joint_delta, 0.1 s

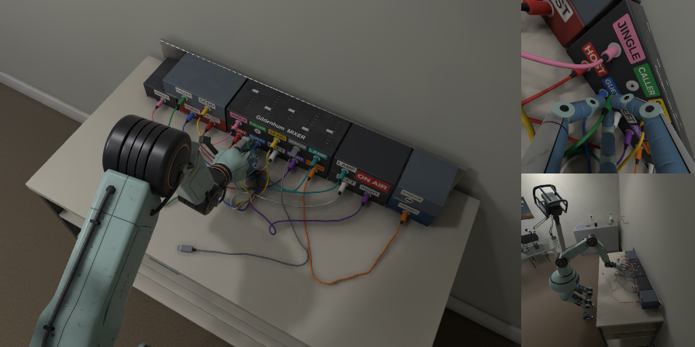R joints -9 50 107 10 -51 56, 645 76 56, 90 1 -44, 23 -86 45, 9, tips 0 -13 147, 11 6 147, -11 6 147. Torso joints 234. Base. Camera 63 -262 1046, 46 24 -86, 48 -88 2

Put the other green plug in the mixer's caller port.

R500500500500500500491t500504498i494497497m505497497 B500500500
